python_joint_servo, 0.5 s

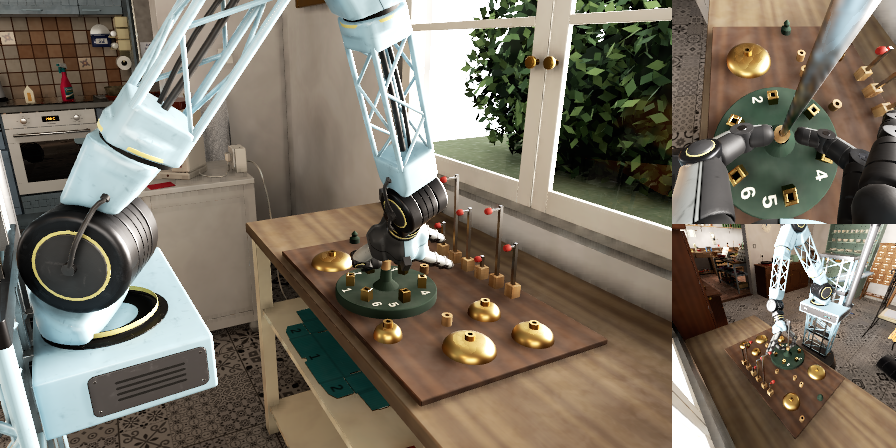R joints 26 31 23 131 78 33 -64, 609 129 84, 26 66 -71, 95 -30 8, 25, tips 0 -25 158, 30 124 157, 0 23 160, -30 124 157. Torso joints 422. Base. Camera 41 -703 529, 45 83 -33, 88 -48 -2
arm.servo_j([0.454, 0.540, 0.394, 2.283, 1.367, 0.569, -1.126])
arm.gripper.move(0.025)
arm.move_thumb(0.000, -0.025, 0.158)
arm.move_index(0.030, 0.124, 0.157)
arm.move_middle(0.000, 0.023, 0.160)
arm.move_ring(-0.030, 0.124, 0.157)
torso.move(0.422)
base.move(0.000, 0.000, 0.000)

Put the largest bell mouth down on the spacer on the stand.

arm.servo_j([0.469, 0.390, 0.337, 2.232, 1.086, 0.769, -0.878])
arm.gripper.move(0.020)
arm.move_thumb(0.000, -0.024, 0.157)
arm.move_middle(0.000, 0.021, 0.160)
arm.move_ring(-0.030, 0.125, 0.157)
